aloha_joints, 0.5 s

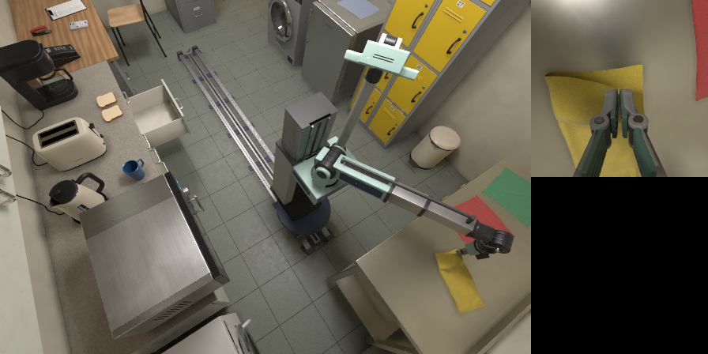R joints -23 100 131 158 0 -100 46, 730 287 918, 0 0 -100, 39 92 0, 2. Torso joints 525. Base. Camera 441 -641 2154, -38 24 -89, 51 86 1
[-0.400, 1.746, 0.131, 0.158, -0.003, -1.742, 0.799, 0.02, 0.525, 0.000, 0.000, 0.000]

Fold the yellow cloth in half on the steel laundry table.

[-0.426, 1.703, 0.134, 0.161, -0.003, -1.699, 0.825, 0.02, 0.525, 0.000, 0.000, 0.000]
